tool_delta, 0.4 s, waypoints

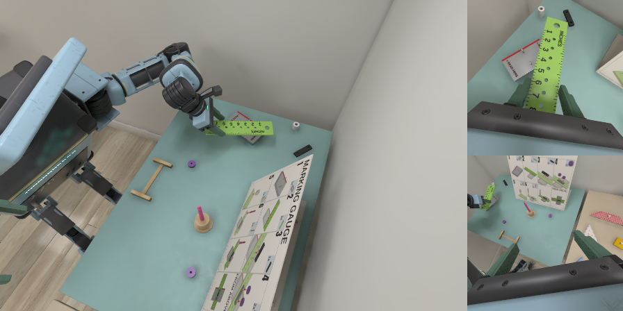R -385 481 138, 63 77 12, 18 0 -98, 110. L -44 740 610, 54 83 11, 5 10 -99, 55. Base. Camera 862, 0 84 55, 100 0 0

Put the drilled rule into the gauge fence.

R500499500 L524476540530502442490 B500500500
